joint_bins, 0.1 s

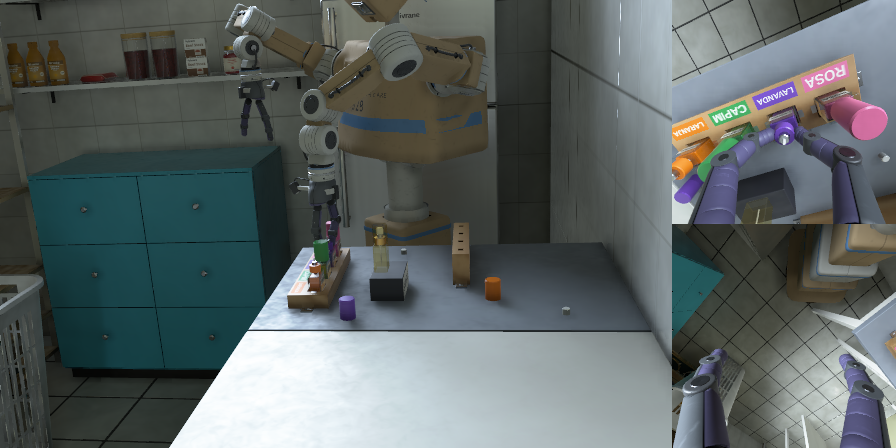R joints 132 42 -104 126 -84 32 82, 308 -269 271, 0 0 -100, 0 100 0, 126, tips 0 -74 146, 0 74 147. L joints 110 18 -133 92 -53 16 -171, 425 224 83, 0 0 -100, -89 -45 0, 19, tips 0 18 146, 0 -17 146. Torso joints 528. Base. Camera 1321 1584 581, -54 -80 -27, -81 58 -7

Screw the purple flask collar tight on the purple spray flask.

128 128 128 128 128 128 128 255 128 128 128 128 128 128 126 130 133 128 124 125 152 50 128 130 128 128 127 128 128 128 128 128
